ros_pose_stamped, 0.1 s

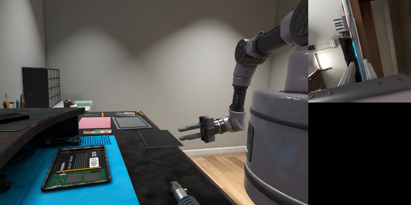R 439 -188 769, 72 68 -16, -11 -11 -99, 28. Camera 132 582 1017, 50 -85 -14, -86 -51 3
pose: {position: {x: 0.4391, y: -0.1885, z: 0.7688}, orientation: {x: -0.701, y: 0.300, z: -0.257, w: 0.594}}
gripper: {position: 0.0278}

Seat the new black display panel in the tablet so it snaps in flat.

pose: {position: {x: 0.4389, y: -0.1886, z: 0.7559}, orientation: {x: -0.677, y: 0.288, z: -0.270, w: 0.621}}
